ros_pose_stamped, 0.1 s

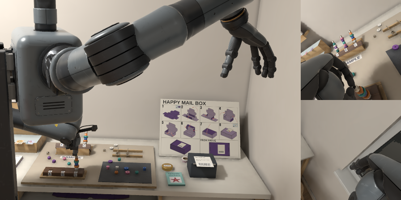R 498 -346 607, 0 0 -100, 100 0 0, 96, tips 17 -13 122, 29 106 123, 6 107 125, -18 107 121. L 196 319 116, 2 0 -100, -11 -99 0, 0, tips 17 -36 108, 24 -51 109, 6 -44 75, -13 -40 67. Base. Camera -92 -1062 782, 40 87 -28, 91 -40 5
right_pose: {position: {x: 0.4975, y: -0.3461, z: 0.6068}, orientation: {x: -0.707, y: -0.707, z: 0.000, w: 0.000}}
right_gripper: {position: 0.0960}
right_thumb: {thumb_x: 0.0168, thumb_y: -0.0127, thumb_z: 0.1219}
right_index: {index_x: 0.0291, index_y: 0.1060, index_z: 0.1235}
right_middle: {middle_x: 0.0056, middle_y: 0.1070, middle_z: 0.1246}
right_ring: {ring_x: -0.0180, ring_y: 0.1068, ring_z: 0.1211}
left_pose: {position: {x: 0.1961, y: 0.3193, z: 0.1160}, orientation: {x: -0.998, y: 0.056, z: -0.008, w: 0.000}}
left_gripper: {position: 0.0000}
left_thumb: {thumb_x: 0.0171, thumb_y: -0.0355, thumb_z: 0.1076}
left_index: {index_x: 0.0243, index_y: -0.0515, index_z: 0.1092}
left_middle: {middle_x: 0.0056, middle_y: -0.0438, middle_z: 0.0748}
left_ring: {ring_x: -0.0131, ring_y: -0.0404, ring_z: 0.0668}
base: {forward: 0.0000, left: 0.0000, turn_left: 0.000}

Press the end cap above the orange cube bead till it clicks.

right_pose: {position: {x: 0.4978, y: -0.3460, z: 0.6067}, orientation: {x: -0.707, y: -0.707, z: 0.000, w: 0.001}}
left_pose: {position: {x: 0.1963, y: 0.3198, z: 0.1154}, orientation: {x: -0.998, y: 0.056, z: -0.007, w: 0.000}}
left_gripper: {position: 0.0002}
left_thumb: {thumb_x: 0.0170, thumb_y: -0.0388, thumb_z: 0.1076}
left_index: {index_x: 0.0237, index_y: -0.0506, index_z: 0.1091}
left_middle: {middle_x: 0.0056, middle_y: -0.0433, middle_z: 0.0745}
left_ring: {ring_x: -0.0135, ring_y: -0.0405, ring_z: 0.0670}
base: {forward: 0.0001, left: 0.0000, turn_left: 0.000}
